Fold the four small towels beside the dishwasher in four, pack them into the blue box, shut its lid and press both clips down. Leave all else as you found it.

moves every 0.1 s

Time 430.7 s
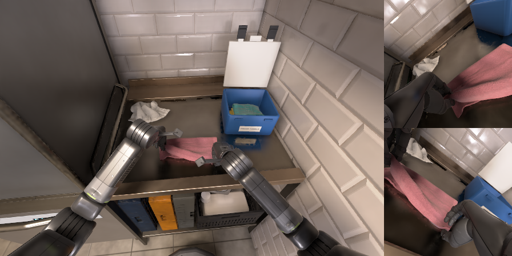C546 R525649347494599514497486599016t515531624i520563625m504562625r487558622l473560609e582627262 L470640358505600500503499400000t517464625i522447626m506450627r487453622l472451609e425618273 E494546

L500498497494500500500
L500498496492500500500
L500498496490501499500
L501498495489501499500e499489513
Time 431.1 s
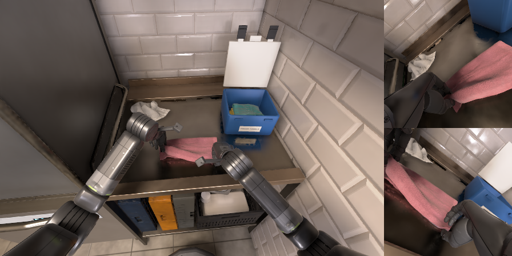C546 R525649347494599514497486599016t515531624i520563625m504562625r487558622l473560609e582627262 L470639356506599486502486401000t517464625i522447626m506450627r487453622l472451609e426616277 E494546

L501498495490500500500e495486514
L499498496492500500500e496490510
L500499497495500500500
L500499499
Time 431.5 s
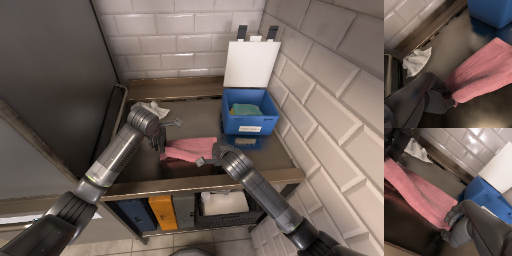C546 R525649347494599514497486599016t515531624i520563625m504561625r487558622l473560609e582627262 L470639354506597476502476403000t517464625i522448626m506450627r487453622l472451609e425612281 E494546

hold
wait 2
Lt503463482i497519491m499511493r500498500l500498500
Lt500481492i498506496m498500497r500493500l499493501
Lt498503498i499490499m498488498r499482500l499483501
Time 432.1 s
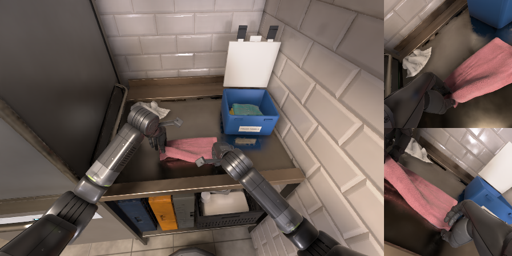C546 R525649347494599514497486599016t515531624i520563625m504561625r487558622l473560609e582627262 L470639354506597476502476403000t518463625i523447626m508449627r487451622l472449609e425612281 E494546

Lt497512499i499486499m497485499r500481500l500481500
Lt498515500i499485499m498486499l501487499
Li500490500m498489500r501493500l501494499
Lt500504500i500497500m499495500l501497499
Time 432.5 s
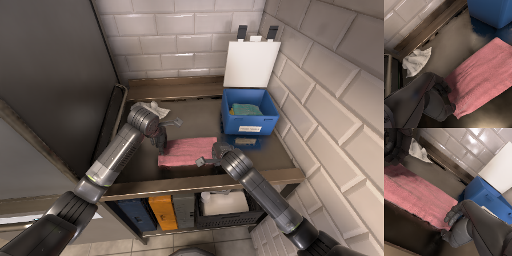C546 R525649347494599514497486599016t515531624i520563625m504561625r487558622l473560609e582627262 L470639354506597476502476403029t515475624i521431625m504433625r487432622l472431609e425612281 E494546

Lt500499500m500499500
L500498499
L500497499t500499500i500501500
L500495499
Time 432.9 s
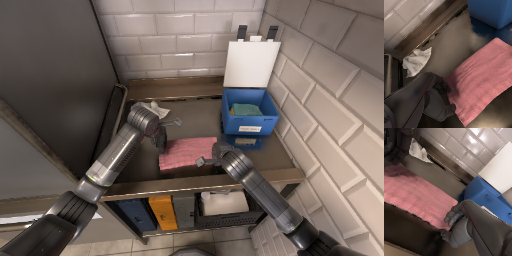C546 R525649347494599514497486599016t515531624i520563625m504561625r487558622l473560609e582627262 L470638354506597476502476403028t515475624i521431625m504431625r488431622l473429609e425612281 E494546

L500492499
L499490499502500500500
L499489499505500500500
L499489497509500500500
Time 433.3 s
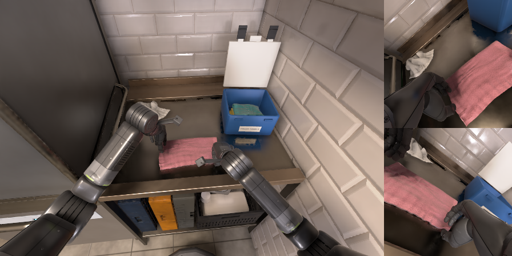C546 R525649347494599514497486599016t515531624i520563625m504561625r487558622l473560609e582627262 L470635354506598480502480402028t515475624i521432625m504432625r488431622l473429609e424612281 E494546

L500489494512500500500
L501492492513499500500
L501494491514499501500
L501497492511499501500
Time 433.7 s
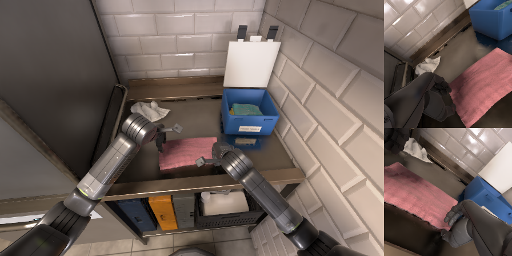C546 R525649347494599514497486599016t515531624i520563625m504561625r487558622l473560609e582627262 L471631352505600499503499400028t515475624i521432625m504432625r488431622l473429609e421616275 E494546

L500499495505500500500
hold
hold
hold
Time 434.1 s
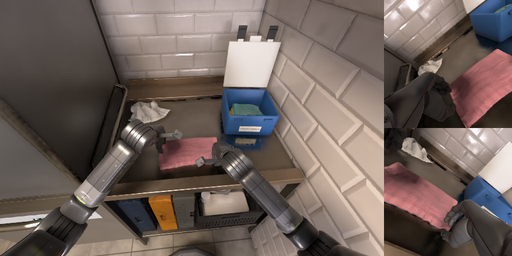C546 R525649347494599514497486599016t515531624i520563625m504561625r487558622l473560609e582627262 L471631351505600504503504400028t515475624i521432625m504432625r488431622l473429609e420617273 E494546

hold
L500502497501500500500
L501505493502499500500
L501509490503499500500
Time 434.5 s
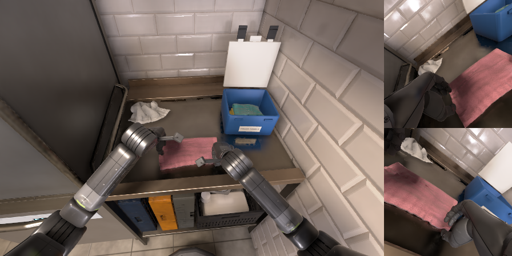C546 R525649347494599514497486599016t515531624i520563625m504561625r487558622l473560609e582627262 L471633350505600506504506400028t515475624i521432625m504432625r488431622l473429609e419618271 E494546

L501511488503499500500
L502512487503498500500
L502512487503498500500
L502512488503499500500
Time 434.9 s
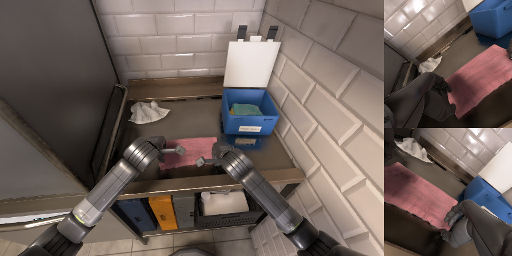C546 R525649347494599514497486599016t515531624i520563625m504562625r487558622l473560609e582627262 L472639345505599511507510401028t515475624i521432625m504432625r488431622l473429609e418622264 E494546

L502513489503499500500
L502513490503499500500
L501514492
L500515494e496502492
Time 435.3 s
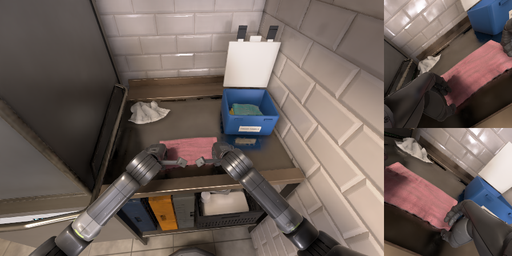C546 R525649347494599514497486599016t515531624i520563625m504562625r487558622l473560609e582627262 L473645341505599514507514401028t515475624i521432625m504432625r488431622l473429609e418624258 E494546

L500515496
L500512498
L500507498
L500503499
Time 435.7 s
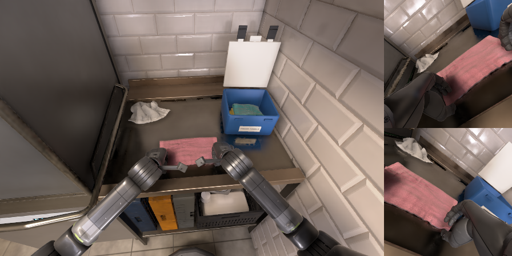C546 R525649347494599514497486599016t515531624i520563625m504562625r487558622l473560609e582627262 L473649340505599514507514401027t515474624i521432625m504432625r488431622l473429609e417625256 E494546

hold
hold
R500500501501500500500t501507498i500497499m500498499 L500501500501500501500t500497500i500504500m500505500r500506500l500505500
R499500501502500500500t502519494i500490498m500495498 L500501501503500501500
R499500501502500500500t503530488i500485495m501492497 L499501502503499500500t500496500i500504500r500506500
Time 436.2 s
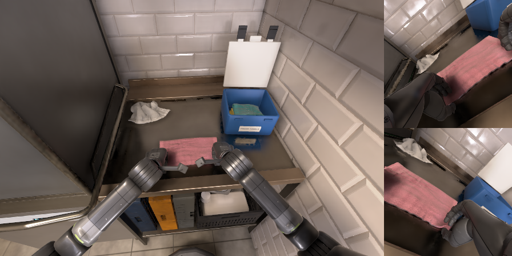C546 R525649348494599516497484599007t516538622i520560624m504560624r487558622l473560609e582627262 L473649340504599516507516402023t515473624i521434625m504435625r488435622l472433609e417625255 E494546

R499499501503500500500t503527487i500485495m501492497 L499502502503499500500t500497500i500504500m500505500r500506500l500504500
R500500502503501500500t503523488i499486494m500494497r500498500l499498500 L499502502503500500500t500497500i500504500m500505500r500506500l500504500
R500500502503501500500i499485494m500494498r500497500l499497500 L499502501503500501500t500497500i500504500m500505500r500506500l500504500
R500500502503500500500t503522488i499484494 L499502502503500501500t500497500i500504500m500505500r500506500l500504500
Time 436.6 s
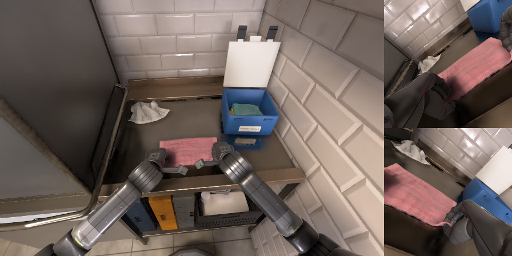C546 R525649349494598520498480598000t516545620i521559624m504555623r487556622l472559609e582628261 L472649341504598520508520402014t515469624i521439625m504440625r488442622l472437609e417626254 E494546

R499500501502500500500m500494498r500498500l500498500 Lt500497500i500504500m500505500r500506500l500504500
R499499502502500500500t503523488i499483493m500494498r500498500l500498500 L499502502502500500500t500497500i500505500m500505500r500506500l500504500
R500499502503500500500i498482493m500494498 L499502502503499500500t500497500i500505500m500505500r500506499l500504500
Rm501494498l500498500 Lt499497501i500505500m500505500r500506499l500504500
